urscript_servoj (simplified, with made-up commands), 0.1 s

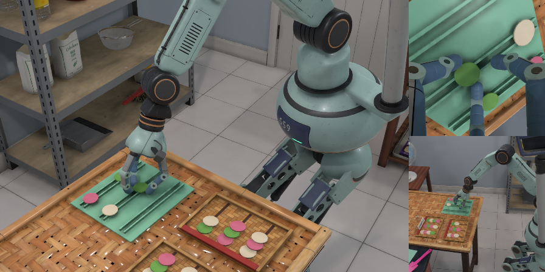R joints -5 32 100 18 16 28, 575 73 43, 37 13 -92, 73 -66 20, 41, tips 0 -29 146, 24 14 146, -25 14 147. Torso joints 172. Base. Camera 929 944 853, -43 -69 -58, -85 53 0
servoj([-0.0801, 0.5536, 1.7413, 0.3104, 0.2803, 0.4953])
rq_move(181)
set_thumb([0.000, -0.029, 0.146])
set_index([0.024, 0.014, 0.146])
set_middle([-0.025, 0.014, 0.147])
set_torso([0.172])
set_base([0.000, 0.000, 0.0000])

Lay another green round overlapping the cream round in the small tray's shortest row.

servoj([-0.0806, 0.5551, 1.7422, 0.3104, 0.2767, 0.4955])
rq_move(185)
set_middle([-0.023, 0.014, 0.146])
set_base([0.000, 0.000, -0.0001])
